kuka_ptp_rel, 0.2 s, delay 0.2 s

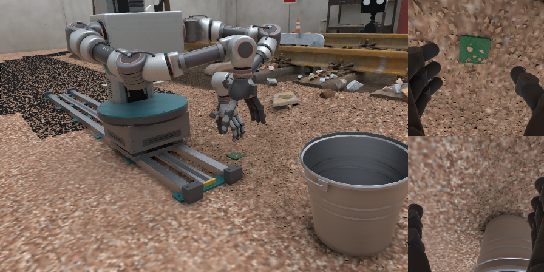R joints 74 -3 -69 64 66 -102 -29, 670 26 302, 0 0 -100, 0 100 0, 126, tips 0 -75 145, 23 74 147, 0 74 147, -23 74 147. L joints 84 38 -115 112 -108 73 -98, 403 200 148, 0 12 -99, -100 -5 -1, 84, tips 0 52 146, 23 -50 147, 0 -50 147, -23 -50 147. Torso joints 54. Base. Camera 1372 -641 630, -76 55 -36, 60 80 -5

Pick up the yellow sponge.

L: GRIP(84.5)
